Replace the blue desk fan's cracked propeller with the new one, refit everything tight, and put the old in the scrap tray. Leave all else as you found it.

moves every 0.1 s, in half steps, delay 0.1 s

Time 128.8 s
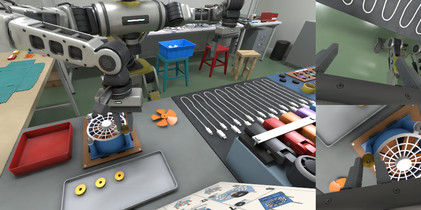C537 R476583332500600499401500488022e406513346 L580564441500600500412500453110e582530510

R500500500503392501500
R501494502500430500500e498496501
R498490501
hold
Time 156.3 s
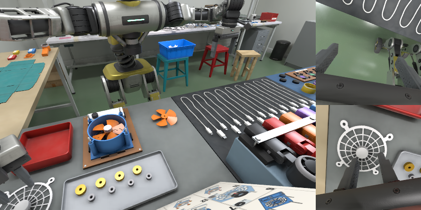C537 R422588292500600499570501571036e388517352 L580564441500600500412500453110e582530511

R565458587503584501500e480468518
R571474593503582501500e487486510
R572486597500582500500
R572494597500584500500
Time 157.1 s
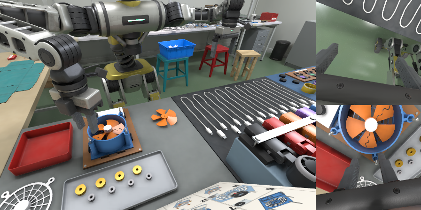C537 R452580331500600499591500459036e385509355 L580564441500600500412500453110e582530510

R541544552502584499500e536496484
R520552524500584500500e525508487
R503544507500564500500e512512492
R500520500500532500500
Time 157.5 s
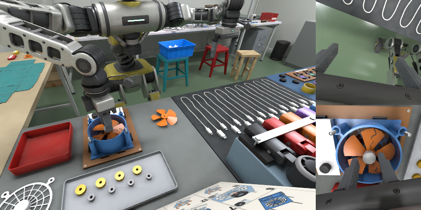C537 R459589340499600500552500415036e392509351 L580564441500600500412500453110e582530510

R499504498
hold
hold
R500500500502488499464
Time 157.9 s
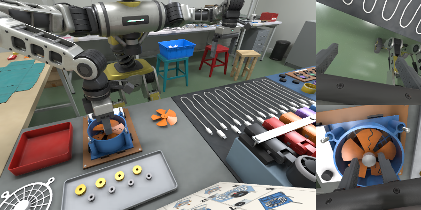C537 R459590340499600500545500411036e393510351 L580564441500600500412500453110e582530510

R500500500502470499500
R499500503500434500500
R499500503500398500500
R501500502502382499500e500500500
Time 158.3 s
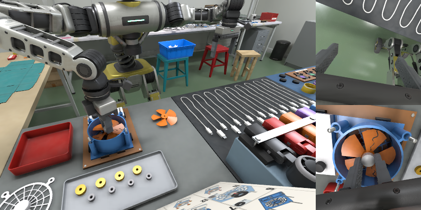C537 R459590339500600499573500431024e392510351 L580564441500600500412500453110e582530510

R499500503502378499500
R499500503500378500500
R499500503502378499500
R499500503502378499500e500500500
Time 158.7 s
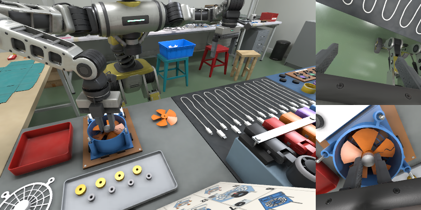C537 R459590339500600499599500513024e392511351 L580564441500600500412500453110e582530510

R499500503502378499500
R499500503502378499500
R499500503503378501500
R499500503503378501500e500500500
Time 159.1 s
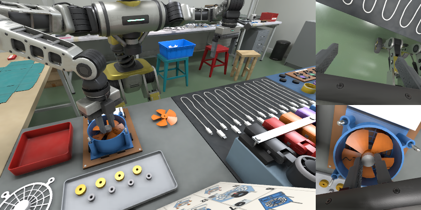C537 R459590339500600500552500586024e392512351 L580565441500600500412500453110e582530511

R499500503502378499500
R498500501502378499500
R498500501503380501500e502500499
R498500501501380502500
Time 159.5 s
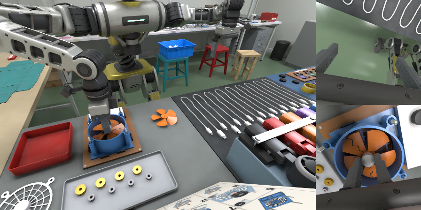C537 R459590339500600499465501594024e391512351 L580564441500600500412500453110e582530510

R498500501503378501500
R498500501503378501500e500500500
R498500501501380502500
R498500501501380502500
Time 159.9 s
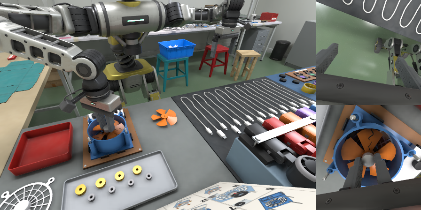C537 R459590339500600500405501532024e391513351 L580565441500600500412500453110e582530510

R498500501501378502500e502498499
R498500501501378502500
R500500500501386502500
R500500500501428502500
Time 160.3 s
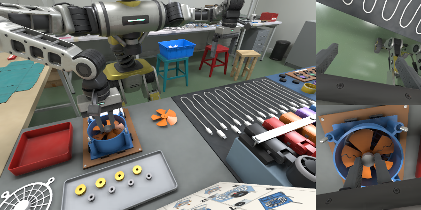C537 R459590339500600500415500447024e391513351 L580564441500600500412500453110e582530510

hold
R500500500500496500500
hold
hold
R500500500500512500515
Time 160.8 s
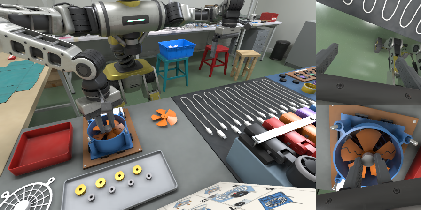C537 R459590339500600500429500430024e391513351 L580564441500600500412500453110e582530510

R500500500500530500507
R500500500500566500500e506494499
R500500500500600500500
R500500500498618501500
